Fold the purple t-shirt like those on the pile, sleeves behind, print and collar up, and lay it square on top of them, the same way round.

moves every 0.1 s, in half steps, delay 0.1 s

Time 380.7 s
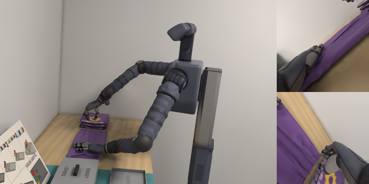C512 R439653748499596526402504481023t515528624i521566625m504566625r487566622l473568610e512567792 L447688673450586512584551480030t556396574i527356597m504347602r482355597l461380589e519626593

L501510501
L500512500
L501510499e494498503
Le494496500
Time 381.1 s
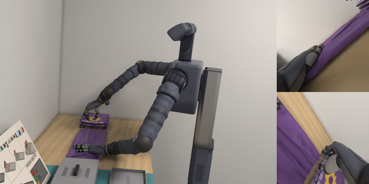C512 R439653748499596526402504481023t515528624i521566625m504566625r487566622l473568610e512567792 L447690673450586512584551480030t556396574i527356597m504347602r482355597l461379588e519627594

L499502499
hold
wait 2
L500504500
L500506500
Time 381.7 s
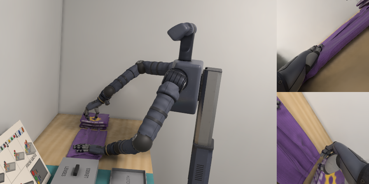C512 R439653748499596526402504481023t515528624i521566625m504566625r487566622l473568610e512567792 L447690673450586512584551480030t556396574i527356597m504347602r482355597l461379588e518626594

L500508500
hold
L500508500t499500500
L499510499
hold
L500510500t501500500l500501501
L500510500l499498497
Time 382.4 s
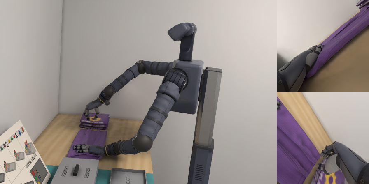C512 R439653748499596526402504481023t515528624i521566625m504566625r487566622l473568610e512567792 L447691673451586513584551480029t554396574i527356597m504347602r482355597l461379588e518626595

hold
Lt499500500
hold
Lt498500501
hold
L499500501500500500500t499500501
L499500499t498500500
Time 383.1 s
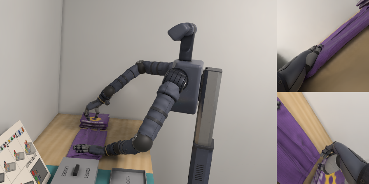C512 R439653748499596526402504481023t515528624i521566625m504566625r487566622l473568610e512567792 L447691673451586513584551480029t553396574i527356597m504347602r482355597l460379588e518626595

L497500497497500503500
L500488497
L501468499
L499452499
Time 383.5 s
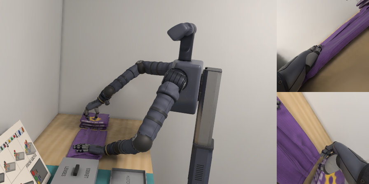C512 R439653748499596526402504481023t515528624i521566625m504566625r487566622l473568610e512567792 L447689673451586512584551480029t551396574i527356597m504347602r482355597l460379588e518625593

L497442500499500499500t503500500
L494440503497502497500t504500500e482478481
L491440508496504496500l500498497e475476485
L487444515494506494500e469478494
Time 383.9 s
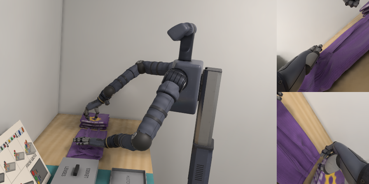C512 R439653748499596526402504481023t515528624i521566625m504566625r487566622l473568610e512567792 L446677673452587511584549478029t555396574i527356597m504347602r482355597l460379588e515621589

L481446524493506490500t501500500e463478502
L474448531492510486500t501501500e453476512
L468450539490512484500e446472519
L462452544489514483500t499500500e437470530
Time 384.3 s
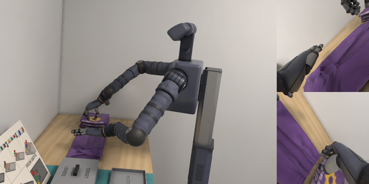C512 R439653748499596526402504481023t515528624i521566625m504566625r487566622l473568610e512566792 L443667677458590509586542472030t557396574i527356597m504347602r482355597l461379588e508617590

L458456549485516481500e433466539
L459462550485516481500t498499500e435466545
L464468546486514483500
L472476535490512487500t501500500
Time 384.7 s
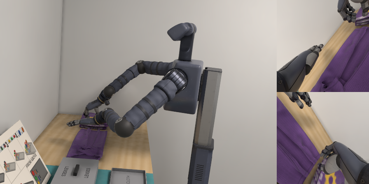C512 R439653748499596526402504481023t515528624i521566625m504566625r487566622l473568610e512566792 L435658687471596503587527459030t555396574i527356597m504347602r482355597l461379588e495611598

L481484524493508493500t501500500
L490492512496504496500
Lt499500500
Lt501500500
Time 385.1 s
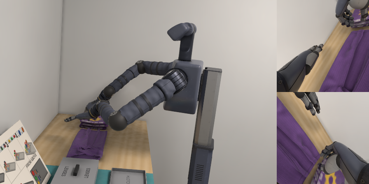C512 R439653748499596526402504481023t515528624i521566625m504566625r487566622l473568610e512566792 L430654693478598499586518452030t556396574i527356597m504347602r482355597l461379588e488607605

Lt499500500
hold
Lt504502502i499502503m500501501
Lt520521513i498510511m500508507r501503503
Lt521550532i496521519m500523517r502511510l501500501
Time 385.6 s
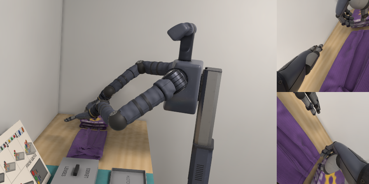C512 R439653748499596526402504481023t515528624i521566625m504566625r487566622l473568610e512567792 L430654693478598499586518452030t556396575i527357597m504347602r482355597l461379588e488607605

Lt497578545i495530522m500532518r504526519l506507508
Lt453592539m499531515r504525517l508511510
Lt442572520i498515508m499522508r503526514l509513511
Lt459541504i499510504m500515504l506509507
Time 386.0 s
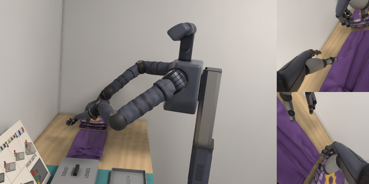C512 R439653748499596526402504481023t515528624i521566625m504566625r487566622l473568610e512567792 L430654693478598499586518452073t562469620i522385620m504378622r486377615l466385594e488607605

Lt484518497r501510504
Lt494507498l502503502
Lt494503499l501502501
Rt500499500i500501500m500501500r500501500l500502500 Lt495499500i500502501m500502500r500501500
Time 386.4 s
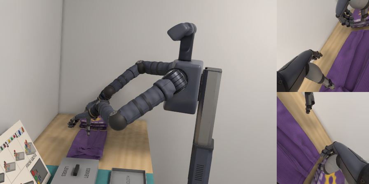C512 R439653748499596526402504481023t515528624i521566625m504566625r487566622l473568610e512567792 L430654693478598499586518452096t520512623i521394624m504393625r488393622l471394601e488607605

R503500500t500496500i500504500m500504500r500504500l500505500 L500500503t497490502i500514502m500510500r500509500l500507504
R506498500 L498498507501500499500t499489501i500516501m500512500r500512500l500508505
R511496500500502500500 L497494517503500497500t499486501m500511500r500511500
R517492500499506501500 L494492528504500496500t500489500i500510500m500512500r500511500l501508503
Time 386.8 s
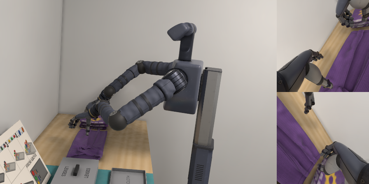C512 R440653748499596526402504481028t515525624i521569625m504569625r487569622l473572610e513566792 L430654693479598499586518452085t515504625i521406626m504401625r488401622l472400605e488607605

R524490499499508501500 L492490538504500493500t500489500i500512500m500512500r500511500l501512503
R528490501499508501500 L489488544506500492500t500489500i500512500m500512500r500511500l500513502
R531488501500510503500 L489486549507500493500t500490500i500511500m500512500r500511500l499510500
R533488499500510503500 L488484551509500492500t500491500i500505500m500512500r500512500
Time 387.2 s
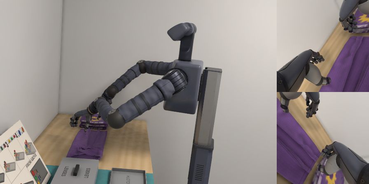C512 R444651748499597525401503486030t515524624i521569625m504570625r487570622l473573610e515566795 L429652701484599503587516453058t515491625i521420625m504416626r488414622l473416611e485607612

R534488498499510501500 L488484551509500492500t500491500i500505500m500511500r500512500l500507499e482490542
R533488499499510501500 L489484549507500493500t500491500i500505500m500505500r500506500l500504500
R533488499499510501500e508494509 L489486549506500492500t500497500m500504500r500504500l500505500
R533488499500510503500e507494507 L488486551507498490500i500501500m500501500
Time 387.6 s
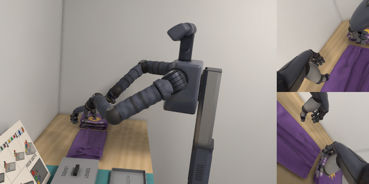C512 R452648748499597525400501495030t515524624i521569625m504570625r487570622l473573610e518566799 L426649714490599509588513453035t515479625i521429626m504428626r488428622l473425609e482604623

R533488499500510503500e507496507 L489486549509498492500t500496499i500503500m500503500l500502500
R533488499499510501500 L489486549509500492500t500498500i501500500m500501500
R530488499499508501500 L488486545507500493500
R527490499499508501500 L491490539506498494500i500499500
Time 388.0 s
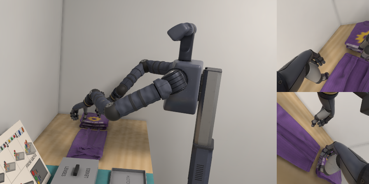C512 R458646747499597524400499501030t515524624i521569625m504570625r487570622l473573610e520565800 L424646723497599514589509455030t515476624i521431626m504431626r488429622l472427609e480603631

R518494499500506500500 L494492528504498496500
R511496500 L497494517
R506498497 L498496507503500500500
hold
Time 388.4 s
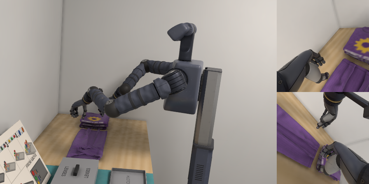C512 R463644748500597524400498505030t515524624i521569625m504570625r487570622l473573610e521565802 L423644730500599517589508456031t515477625i521430626m504431626r488429622l472427609e479602637

L500500500
hold
R501500501
R504500499 L503500500 B501500500
R510500499 L509500497 B504500500
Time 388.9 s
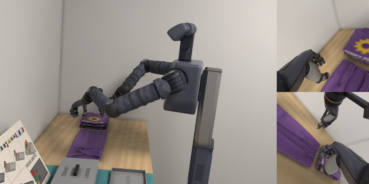C512 R463644747500597524400498505030t515524624i521569625m504570625r487570622l473573610e521565802 L422644730500598518589508456031t515477625i521430626m504431626r488429622l472427609e480602638

R516500496 L516500496 B508500500
R518500496 L520502495 B511500500
R520502495 L520502495 B512500500
R520502495 L520500495 B512500500
